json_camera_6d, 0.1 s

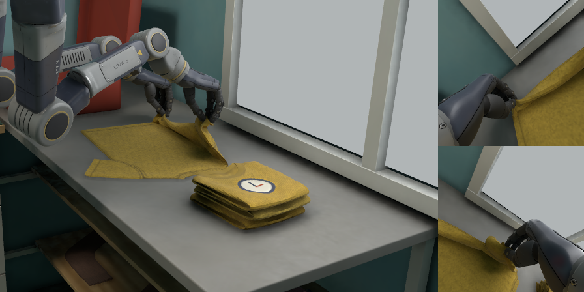R -33 -71 1505, 13 90 42, 86 -31 40, 0, tips 16 41 123, 22 56 126, 4 56 125, -13 51 122, -28 53 109. L -156 -92 1731, 13 90 42, -86 31 -40, 0, tips 16 -49 121, 21 -58 126, 3 -52 124, -12 -48 122, -28 -50 109. Base. Camera 527, 5 -94 -33
{"right": {"position": [-0.033, -0.071, 1.505], "rotation": [-0.487, -0.310, 0.817, 0.864, -0.311, 0.397], "gripper": 0.000, "thumb": [0.016, 0.041, 0.123], "index": [0.022, 0.056, 0.126], "middle": [0.004, 0.056, 0.125], "ring": [-0.013, 0.051, 0.122], "little": [-0.028, 0.053, 0.109]}, "left": {"position": [-0.156, -0.092, 1.731], "rotation": [0.489, 0.310, -0.816, -0.863, 0.310, -0.399], "gripper": 0.000, "thumb": [0.016, -0.049, 0.121], "index": [0.021, -0.058, 0.126], "middle": [0.003, -0.052, 0.124], "ring": [-0.012, -0.048, 0.122], "little": [-0.028, -0.050, 0.109]}, "base": [0.000, 0.000, 0.000]}

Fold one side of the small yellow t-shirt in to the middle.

{"right": {"position": [-0.034, -0.071, 1.505], "rotation": [-0.486, -0.310, 0.817, 0.864, -0.308, 0.398], "gripper": 0.000, "thumb": [0.016, 0.047, 0.120], "index": [0.021, 0.050, 0.123], "middle": [0.004, 0.055, 0.124], "ring": [-0.013, 0.051, 0.122], "little": [-0.027, 0.053, 0.109]}, "left": {"position": [-0.156, -0.092, 1.731], "rotation": [0.489, 0.310, -0.816, -0.863, 0.309, -0.400], "gripper": 0.000, "thumb": [0.021, -0.079, 0.101], "index": [0.019, -0.031, 0.113], "middle": [0.005, -0.042, 0.119], "ring": [-0.012, -0.048, 0.122], "little": [-0.027, -0.051, 0.109]}, "base": [0.000, 0.000, 0.000]}
